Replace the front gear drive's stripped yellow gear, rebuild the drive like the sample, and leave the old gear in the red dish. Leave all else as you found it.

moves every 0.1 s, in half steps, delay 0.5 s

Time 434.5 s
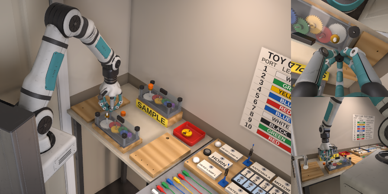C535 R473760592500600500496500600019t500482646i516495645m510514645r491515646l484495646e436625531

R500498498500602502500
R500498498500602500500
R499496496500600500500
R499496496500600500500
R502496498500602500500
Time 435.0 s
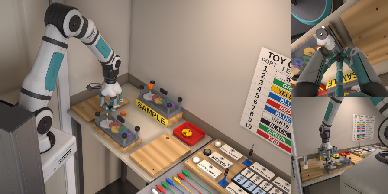C535 R473760592500600500580500560019t500482647i516495645m510514645r490514646l484494646e437625530

R502498498500602500500
R500498498500600500500m495490494r506485491l513503493
R500496498500600498500
R500496498500600498500
R500496498502600500500
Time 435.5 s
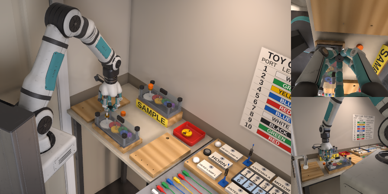C535 R473760592500600500597500477019t500482647i516495645m510514645r490514646l484494646e436625530

R500496498502602500500
R502496498500602500500
R500496498500592500500
R500496498500554500500
hold
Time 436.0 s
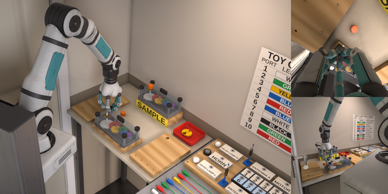C535 R473760592500600500528500404019t500482647i516495645m510514645r490514646l484494646e436624530

R502496498500502500500t500510495i491503495m496492495r504487492l511503494
Rt500508496i494502497m498494497r503489494l508503496
R500498498t500506497i495502498m499495498r502492496l506502497
R500498498500498500500t500502499i499501499m499498499r501497499l502500499
R500496498500496500500t500500499i500500499m499500500r500500501l500499500
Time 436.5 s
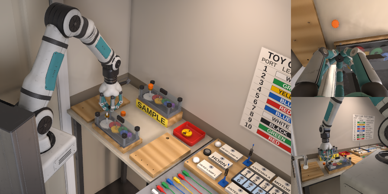C535 R473760592500600500465500406019t500482647i516495645m510514645r490514646l484494646e436624530

R500496498500492500500t500499500i500500499m500501500r500501500
R500496498500482500500i501500500l500500499
R502498498500446500500t500499500m501500499r499501499l499500499
R502498498500412500500t500497499i503499500m502502499r498502499l497499499
R502498498500400500500t500496500i504498500m503503500r497503500l495499500
R500498498500398500500t500497500i503499500m502503500
